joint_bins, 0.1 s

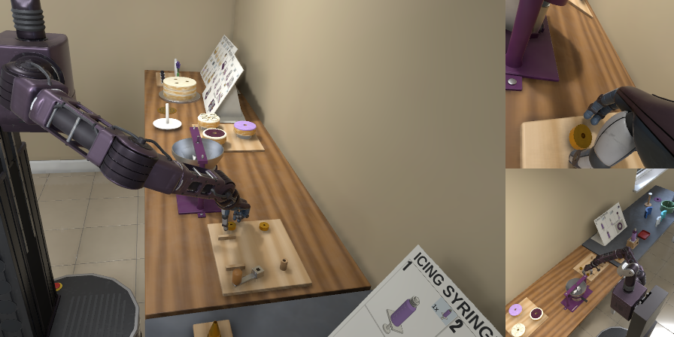R joints 74 45 -106 79 96 -25 -19, 550 -169 34, 0 0 -100, 68 73 0, 43, tips 13 12 104, 20 67 105, 5 67 105, -8 34 55, -18 33 51. Torso joints 688. Base. Camera 364 -1036 707, 22 85 -48, 97 -20 10

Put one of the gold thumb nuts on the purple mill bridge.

127 128 128 127 128 128 127 136 128 128 128 128 128 128 128 128 128 128 128 128 128 128 128 128 128 128 128
